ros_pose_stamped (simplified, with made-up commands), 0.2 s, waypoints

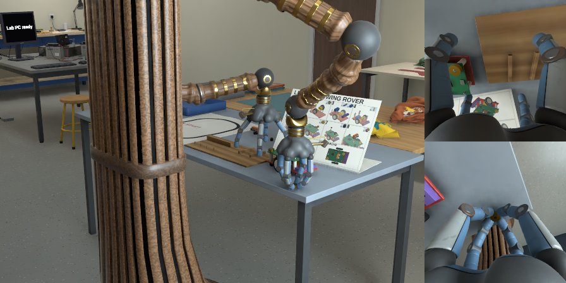R 360 -287 798, 0 0 -100, -97 -26 0, 18, tips 0 -18 177, 19 0 177, 0 19 178, -19 0 177. L 510 26 845, 0 0 -100, -62 78 0, 195, tips 0 110 178, 110 0 178, 0 -110 179, -110 0 178. Base. Camera -1030 -1512 1467, 61 74 -27, 77 -64 -1
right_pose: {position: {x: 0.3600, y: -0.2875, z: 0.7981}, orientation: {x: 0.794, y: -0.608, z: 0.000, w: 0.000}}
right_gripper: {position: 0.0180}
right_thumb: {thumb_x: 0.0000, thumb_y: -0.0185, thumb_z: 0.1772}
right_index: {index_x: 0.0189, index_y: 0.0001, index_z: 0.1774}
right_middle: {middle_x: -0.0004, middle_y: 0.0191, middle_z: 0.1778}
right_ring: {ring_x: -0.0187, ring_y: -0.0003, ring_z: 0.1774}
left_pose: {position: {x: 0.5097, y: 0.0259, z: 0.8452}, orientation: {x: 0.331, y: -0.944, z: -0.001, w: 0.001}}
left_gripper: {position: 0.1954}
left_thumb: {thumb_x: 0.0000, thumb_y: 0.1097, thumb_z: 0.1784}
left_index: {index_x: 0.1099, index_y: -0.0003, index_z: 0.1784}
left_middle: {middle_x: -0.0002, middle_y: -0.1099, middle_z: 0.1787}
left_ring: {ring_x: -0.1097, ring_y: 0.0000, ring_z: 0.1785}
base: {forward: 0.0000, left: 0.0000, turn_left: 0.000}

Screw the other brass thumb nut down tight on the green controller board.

right_pose: {position: {x: 0.3594, y: -0.2870, z: 0.8023}, orientation: {x: 0.794, y: -0.608, z: 0.000, w: 0.000}}
right_gripper: {position: 0.0030}
right_thumb: {thumb_x: 0.0000, thumb_y: -0.0088, thumb_z: 0.1720}
right_index: {index_x: 0.0048, index_y: 0.0000, index_z: 0.1700}
right_middle: {middle_x: 0.0004, middle_y: 0.0041, middle_z: 0.1701}
right_ring: {ring_x: -0.0034, ring_y: 0.0003, ring_z: 0.1692}
left_pose: {position: {x: 0.5096, y: 0.0259, z: 0.8452}, orientation: {x: 0.331, y: -0.944, z: -0.001, w: 0.001}}
left_gripper: {position: 0.1952}
left_thumb: {thumb_x: 0.0000, thumb_y: 0.1102, thumb_z: 0.1788}
left_index: {index_x: 0.1094, index_y: -0.0003, index_z: 0.1784}
left_middle: {middle_x: -0.0002, middle_y: -0.1094, middle_z: 0.1787}
left_ring: {ring_x: -0.1092, ring_y: 0.0000, ring_z: 0.1785}
base: {forward: 0.0001, left: 0.0000, turn_left: 0.000}
